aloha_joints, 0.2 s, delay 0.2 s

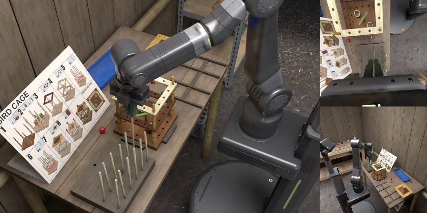R joints -50 26 81 0 73 -40, 417 318 242, 1 0 -100, -100 0 -1, 6. Torso joints 466. Base. Camera 10 929 1081, 30 -60 -75, -89 -45 0
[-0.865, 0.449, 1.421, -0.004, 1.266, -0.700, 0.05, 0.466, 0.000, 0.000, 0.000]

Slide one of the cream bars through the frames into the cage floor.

[-0.835, 0.379, 1.252, -0.003, 1.508, -0.731, 0.00, 0.466, 0.000, 0.000, 0.000]
